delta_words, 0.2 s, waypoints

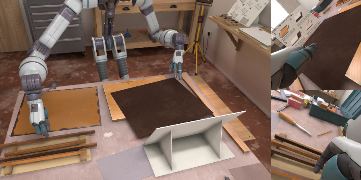R -426 838 825, 14 99 2, 9 1 -100, 8, tips 21 38 153, 23 78 155, 9 54 93. L 315 853 1425, 11 98 -15, 11 14 98, 35, tips 72 -128 92, 37 -177 119, 6 -189 126. Base. Camera 1678, 1 57 82, 100 -2 0

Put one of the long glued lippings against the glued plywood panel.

R left 7 down 15 near 4 tipnear 1 tipleft 7 open 1t500500500i500500500m500500500 L right 0 open 1t500500500i500500500m500500500
